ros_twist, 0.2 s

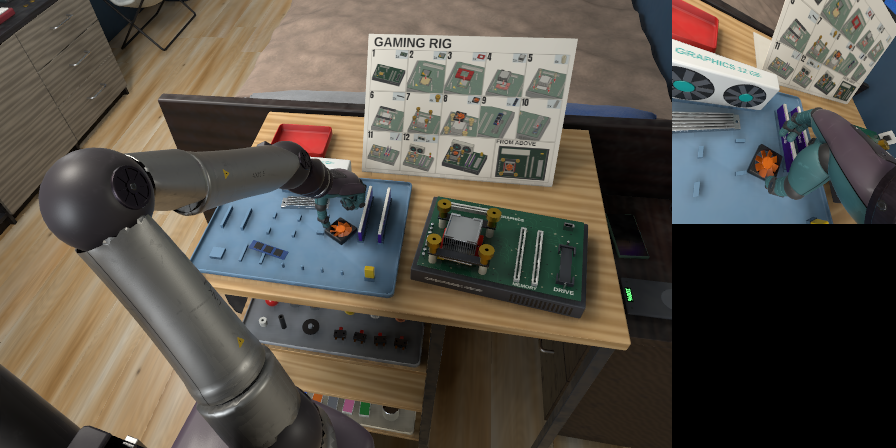R 524 85 64, 0 0 -100, 90 -43 0, 60, tips 15 9 124, 24 84 125, 7 84 125, -10 40 66, -22 39 60. Base. Camera -109 -193 774, 62 28 -73, 33 -94 -8

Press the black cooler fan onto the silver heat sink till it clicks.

twist: {linear: {x: -0.001, y: 0.010, z: -0.055}, angular: {x: 0.00, y: 0.00, z: 0.00}}
gripper: {position: 0.060}
thumb: {thumb_x: 0.000, thumb_y: 0.000, thumb_z: 0.000}
index: {index_x: 0.000, index_y: 0.000, index_z: 0.000}
middle: {middle_x: 0.000, middle_y: 0.000, middle_z: 0.000}
ring: {ring_x: 0.000, ring_y: 0.000, ring_z: 0.000}
little: {little_x: 0.000, little_y: 0.000, little_z: 0.000}
cmd_vel: {linear: {x: 0.000, y: 0.000}, angular: {z: 0.00}}
